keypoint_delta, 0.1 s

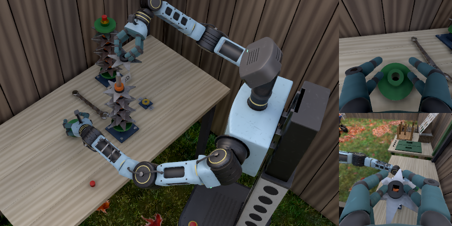R -115 998 1042, -42 50 -75, -87 0 49, 28, tips 19 -22 131, 19 22 131, -19 25 132, -19 -24 131. L -340 1367 995, -50 50 71, 82 0 58, 53, tips 19 35 131, 19 -35 131, -19 -35 131, -19 35 131. Base. Camera 1429, 4 79 61, 100 -5 0

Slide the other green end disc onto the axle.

R480503464503499498495499503t500499500i500500501m500465484r500534484 L500512502484501488515501510t500488500i500512500m500512500r500488500 B500500500
